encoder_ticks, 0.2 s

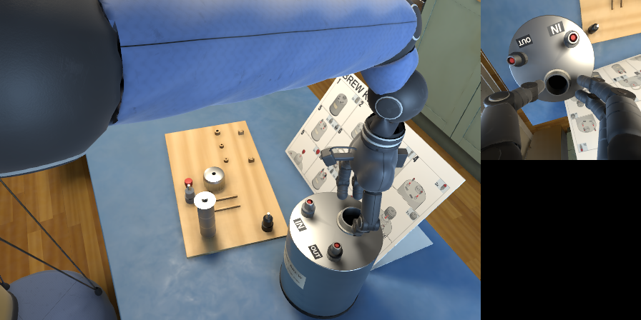R joints 114 25 -130 74 -68 28 59, 945 -278 252, 0 0 -100, 21 98 0, 58, tips 0 -41 177, 15 39 178, -15 39 178. Torso joints 784. Base. Camera 651 -658 845, 13 67 -73, 98 -19 0
3345,2338,567,2887,1278,2370,2715,58,0,-41,177,15,39,178,-15,39,178,784,0,0,2048

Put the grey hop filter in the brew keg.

3347,2338,568,2888,1275,2371,2714,58,0,-41,177,15,39,178,-15,40,178,785,0,0,2048
